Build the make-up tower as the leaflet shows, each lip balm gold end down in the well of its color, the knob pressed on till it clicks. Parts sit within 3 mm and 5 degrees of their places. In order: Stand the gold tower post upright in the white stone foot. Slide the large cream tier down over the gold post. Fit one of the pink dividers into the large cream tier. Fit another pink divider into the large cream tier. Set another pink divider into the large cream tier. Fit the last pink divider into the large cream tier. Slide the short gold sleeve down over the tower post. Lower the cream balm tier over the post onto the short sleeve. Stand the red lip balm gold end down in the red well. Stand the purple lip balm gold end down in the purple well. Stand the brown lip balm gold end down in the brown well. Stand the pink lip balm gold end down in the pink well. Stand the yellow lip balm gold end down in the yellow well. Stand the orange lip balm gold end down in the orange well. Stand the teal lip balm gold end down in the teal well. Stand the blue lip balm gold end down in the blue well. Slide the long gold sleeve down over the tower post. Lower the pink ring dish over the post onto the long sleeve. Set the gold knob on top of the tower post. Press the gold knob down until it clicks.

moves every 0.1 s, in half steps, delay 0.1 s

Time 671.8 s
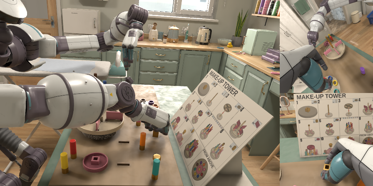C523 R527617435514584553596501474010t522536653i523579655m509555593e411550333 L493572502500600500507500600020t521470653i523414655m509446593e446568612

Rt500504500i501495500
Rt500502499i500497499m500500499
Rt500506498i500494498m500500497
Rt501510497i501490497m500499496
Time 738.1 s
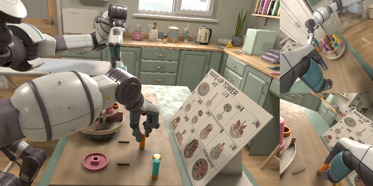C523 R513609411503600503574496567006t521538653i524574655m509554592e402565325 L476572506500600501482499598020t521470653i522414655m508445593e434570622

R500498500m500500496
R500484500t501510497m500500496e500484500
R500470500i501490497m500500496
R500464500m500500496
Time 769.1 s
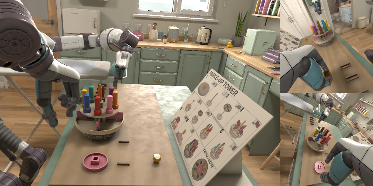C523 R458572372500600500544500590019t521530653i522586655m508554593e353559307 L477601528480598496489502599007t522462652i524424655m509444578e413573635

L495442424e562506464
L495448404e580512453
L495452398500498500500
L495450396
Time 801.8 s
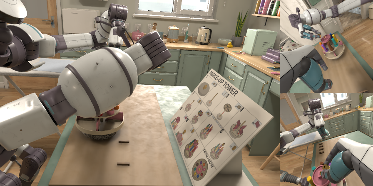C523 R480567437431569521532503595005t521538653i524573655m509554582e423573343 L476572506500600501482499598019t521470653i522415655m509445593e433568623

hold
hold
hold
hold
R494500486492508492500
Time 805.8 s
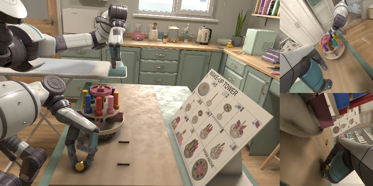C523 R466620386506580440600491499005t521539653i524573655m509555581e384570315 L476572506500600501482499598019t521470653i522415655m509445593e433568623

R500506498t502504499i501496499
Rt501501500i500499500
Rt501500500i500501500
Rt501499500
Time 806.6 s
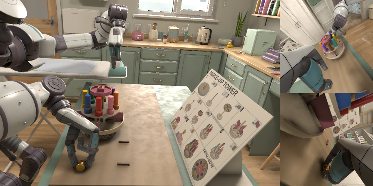C523 R466620386506580440600491498007t520538652i524576655m509555581e384570315 L476572506500600501482499598019t521470653i522415655m509445593e433568623

Rt502486501i498512500m500499506
Rt503481501i499511500m500500505
Rt504481501
Rt505483501m500500503
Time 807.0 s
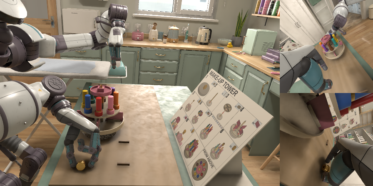C523 R466620386506580440600491499024t519527652i522589655m509555586e384570315 L476572506500600501482499598019t521470653i522415655m509445593e433568623

Rt506486501m499500506
Rm499500506
Rm500500503
Rt507490501m500500502
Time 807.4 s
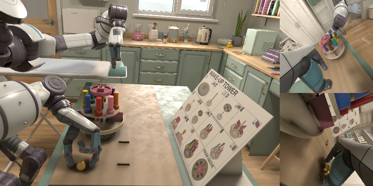C523 R466620386506580440600491499029t519523653i522590655m508554592e384570315 L476572506500600501482499598019t521470653i522415655m509445593e433568623

R496502498t507491501
R496484498
R498466498504500500500t507493501e492480498
R500458496514500498500t501502500e472476488
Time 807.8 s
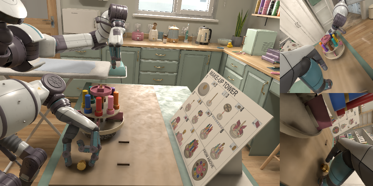C523 R466618385506580440600491499036t525516653i522590655m508554593e384569315 L476572506500600501482499598019t521470653i522415655m509445593e433568623

R500464494528500500500t497509500e450484482
R498478488540500500500t495511500e424496473
R498490484550500500500e404502469
R498498482554500500500e398504473
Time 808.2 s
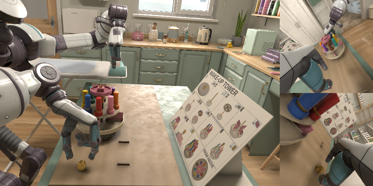C523 R465612384506593464600493497027t522525654i522590655m508554593e369566310 L476572506500600500482500598019t521470653i522415655m509445593e433568623

R500496482554500500500
R498498484554498500500
R498500484554498500500
R500500482554500500500
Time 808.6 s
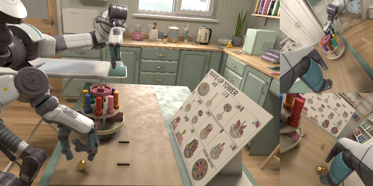C523 R465611383505600503600496495025t521526654i522590655m508554593e349567306 L476572506500600500482500598019t521470653i522415655m509445593e433568623

R500502482554500500500
R500502484554500500500
R500502484554500500500
R500504484552500500500
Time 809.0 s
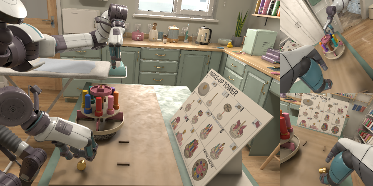C523 R465611381503591541600499495025t521526654i522590655m508554593e335568305 L476572506500600500482500598019t521470653i522415655m509445593e433568623

R500506484548500500500
R500504486538500500500
R500502490528500500500
R500502496516500500500
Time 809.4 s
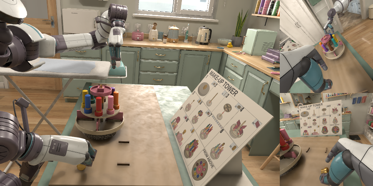C523 R465611379503576565600501495025t521526654i522590655m508554593e329569305 L476572506500600501482499598019t521470653i522415655m509445593e433568623

hold
hold
hold
hold
R504510502500492500500
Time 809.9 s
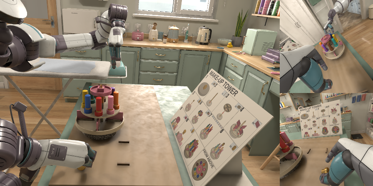C523 R465611380503574567600501495025t521526654i522590655m508554593e328569305 L476572506500600501482499598019t521470653i522415655m509445593e433568623

R508520504502486500500
R510528502502486502500
R508530502500488502500t500502500i500497500
R504530502t500505500i500493500e516504500
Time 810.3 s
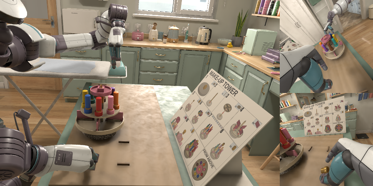C523 R466617380495574567600502505025t521526654i522589655m508554593e334572305 L476572506500600501482499598019t521470653i522415655m509445593e433568623

R500526500500498500500e506498500
R498514500t500506500i501493500
Rt500506500i501493500
Ri501493500
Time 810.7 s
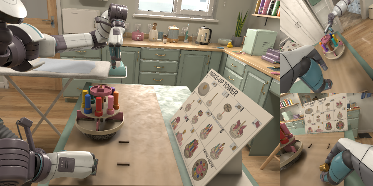C523 R466620380495574567600502506015t522532654i523581655m508554593e334572305 L476572506500600501482499598019t521470653i522415655m509445593e433568623

Rt500506500i501493500
Rt499503499i500497499
Rt500507498i501494498m500500498
Rt500508497i501493497m500499496
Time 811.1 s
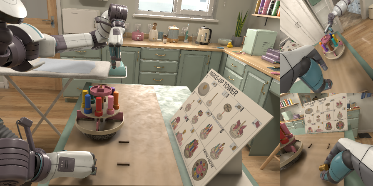C523 R466620380495574567600502506012t522534654i523578655m508554593e334572305 L476572506500600501482499598019t521470653i522415655m509445593e433568623

Rt500507498i501495498
Rm500500496
R500498500m500500496
R500486500m500500496
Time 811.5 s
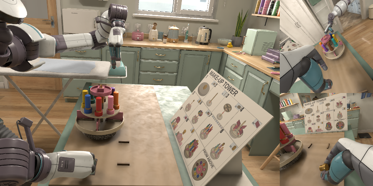C523 R466620380495574567600502506011t522535653i524578655m509554588e334572305 L476572506500600501482499598019t521470653i522415655m509445593e433568623

R500470500
R500464500m500500497
R500468500
R500482498
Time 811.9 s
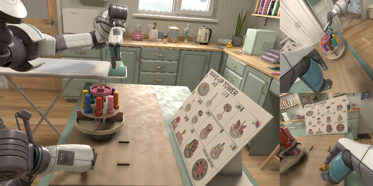C523 R466614380495574567600502506011t521535653i524578655m509554584e334571305 L476572506500600501482499598019t521470653i522415655m509445593e433568623

Rt501506499m500501498
R502500500
hold
R500500500
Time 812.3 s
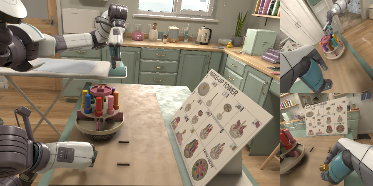C523 R466613380495574567600502506011t521535653i524578655m509555582e334570305 L476572506500600501482499598019t521470653i522415655m509445593e433568623

hold
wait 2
R500472500
R500440502
R500414510494500498500t502506499i501494499
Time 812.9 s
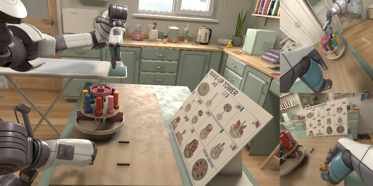C523 R466607380495574567600502506011t521535653i524578655m509555582e334570305 L476572506500600501482499598019t521470653i522415655m509445593e433568623

R502402520488500498500i500494499
R504400538478498498500e534476498
R506404558468498496500t501507498i501492498m500500499e562470502
R507416578458498496500t501508498i501491498m500501498e586466505
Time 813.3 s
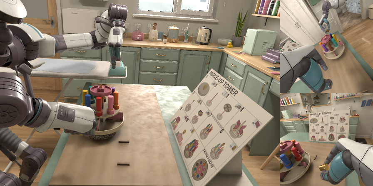C523 R467586388497584555600500506011t522535653i523578655m509555582e341565305 L476572506500600501482499598019t521470653i522415655m509445593e433568623

R507434590450498494500t501510498i501490497e610458513
R509448596446498492500t501511498i502489497m500501498e630448525
R509454600444498492500t501512497i502488496e640438535
R509458600442498492500e652424553
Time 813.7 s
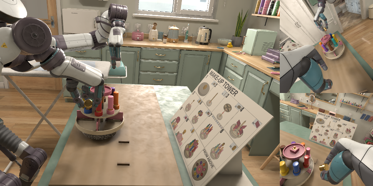C523 R469575404501597524600498507011t522535653i524577655m509556579e360557308 L476572506500600501482499598019t521470653i522415655m509445593e434568623

R507460600442498492500e655414573
R507464600444498494500e647408585
R507466596446498494500e637400605
R507468592446498494500e623398617
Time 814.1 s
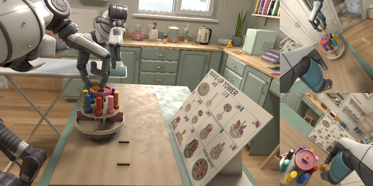C523 R470566423507598483599495509011t522535653i524577654m509556579e392540322 L476572506500600501482499598019t521470653i522415655m509445593e434568623

R505472586450498494500e605406623
R506492564464498496500
R502514536478500498500
R500522510
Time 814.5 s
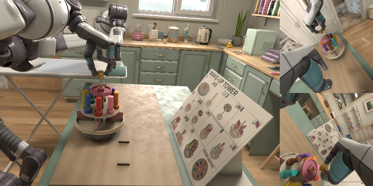C523 R472563439511587452599493512011t522535653i524577654m509556579e416521348 L476572506500600501482499598019t521470653i522415655m509445593e433568623

R500520500t501508498i501492498
R500512500500498500500t501507499i501494499
Rt501505499i501495499
Rm500499501
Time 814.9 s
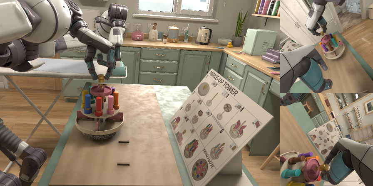C523 R472566439512586451599493512012t522535653i524578655m509556579e417521348 L476572506500600501482499598019t521470653i522415655m509445593e433568623

Rm500499502
R500500498
hold
hold
